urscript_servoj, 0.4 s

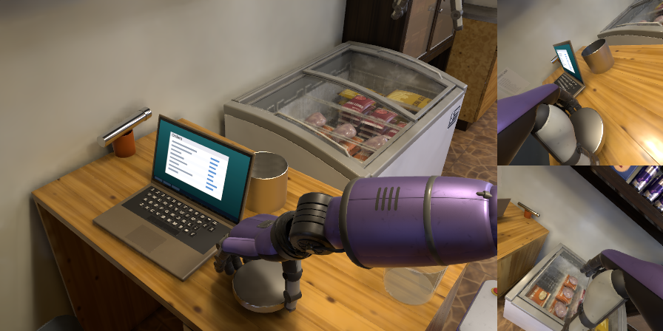R joints 85 9 -55 96 45 -114 64, 767 0 1330, 0 0 -100, 100 0 0, 168, tips 26 -19 216, 37 182 218, 7 183 219, -22 184 213, -49 181 180. L joints -51 98 24 77 127 -31 -39, 684 908 946, 1 0 -100, -98 18 -1, 139, tips 26 -1 218, 37 -166 220, 7 -167 219, -22 -161 213, -48 -163 188. Torso joints 575. Camera 245 1473 1765, 54 -62 -57, -76 -65 0
servoj([1.4776, 0.1589, -0.9623, 1.6837, 0.7934, -1.9816, 1.1117]) # right
rq_move(0) # right
set_thumb([0.026, -0.019, 0.216]) # right
set_index([0.037, 0.182, 0.218]) # right
set_middle([0.007, 0.183, 0.219]) # right
set_ring([-0.022, 0.184, 0.213]) # right
set_little([-0.049, 0.181, 0.180]) # right
servoj([-0.8818, 1.7118, 0.4257, 1.3410, 2.2251, -0.5353, -0.6808]) # left
rq_move(44) # left
set_thumb([0.026, -0.001, 0.218]) # left
set_index([0.037, -0.166, 0.220]) # left
set_middle([0.007, -0.167, 0.219]) # left
set_ring([-0.022, -0.161, 0.213]) # left
set_little([-0.048, -0.163, 0.188]) # left
set_torso([0.575])

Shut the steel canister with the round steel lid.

servoj([1.4752, 0.1611, -0.9627, 1.6880, 0.7911, -1.9802, 1.1137]) # right
set_thumb([0.026, -0.018, 0.216]) # right
servoj([-0.7175, 1.6041, 0.5018, 1.5010, 1.8438, -0.7026, -0.3712]) # left
rq_move(66) # left
set_thumb([0.028, -0.038, 0.218]) # left
set_index([0.037, -0.146, 0.222]) # left
set_middle([0.008, -0.154, 0.219]) # left
set_little([-0.049, -0.164, 0.189]) # left
set_torso([0.576])
